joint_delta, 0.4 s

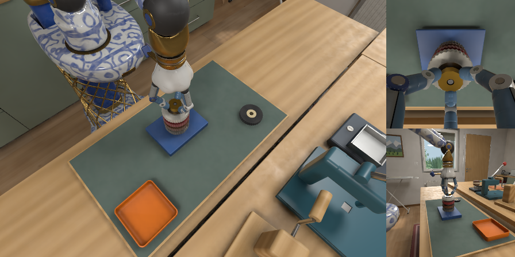R joints -11 24 -13 99 6 57 -63, 524 12 950, 1 0 -100, 51 86 0, 29, tips 0 -23 146, 20 10 146, -19 11 146. Torso joints 490. Base. Camera 786 -189 1411, -33 35 -88, 69 72 2

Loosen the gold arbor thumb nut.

R587497609495449503042485t500514494i483491491m516490491 B500500500
